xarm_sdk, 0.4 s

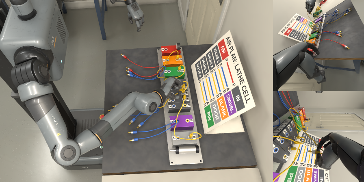R 634 -139 186, 83 5 -55, 12 95 28, 1, tips 16 33 108, 25 56 110, 6 45 63, -14 43 56. L 439 354 125, 1 1 -100, -57 82 0, 39, tips 17 -8 116, 27 -84 117, 6 -44 75, -13 -40 66. Base. Camera 451 -737 1137, -2 54 -84, 100 -4 -5
right.set_servo_cartesian([633.9, -138.7, 185.7, 153.4, 51.9, 151.2])
right.set_gripper_position(7)
right.move_thumb(16.3, 33.0, 107.9)
right.move_index(24.7, 55.8, 109.7)
right.move_middle(5.6, 44.8, 63.4)
right.move_ring(-13.6, 43.1, 56.1)
left.set_servo_cartesian([439.4, 354.4, 124.7, 179.7, 0.7, -145.4])
left.set_gripper_position(349)
left.move_thumb(16.9, -8.2, 115.7)
left.move_index(27.2, -84.1, 117.1)
left.move_middle(5.6, -44.1, 74.9)
left.move_ring(-13.1, -40.4, 66.3)
base.move(0.0, 0.0, 0.0)

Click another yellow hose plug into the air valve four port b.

right.set_servo_cartesian([673.5, -146.0, 140.4, 142.0, 57.2, 139.1])
right.set_gripper_position(0)
right.move_thumb(22.5, 55.7, 94.7)
right.move_index(23.7, 34.7, 92.6)
right.move_middle(5.6, 44.8, 63.5)
right.move_ring(-13.4, 42.6, 56.3)
left.set_servo_cartesian([439.6, 354.6, 124.4, 179.7, 0.7, -145.4])
left.set_gripper_position(353)
left.move_thumb(17.2, -7.8, 115.7)
left.move_index(27.4, -84.8, 117.0)
left.move_middle(5.6, -44.2, 74.8)
left.move_ring(-13.5, -40.4, 66.4)
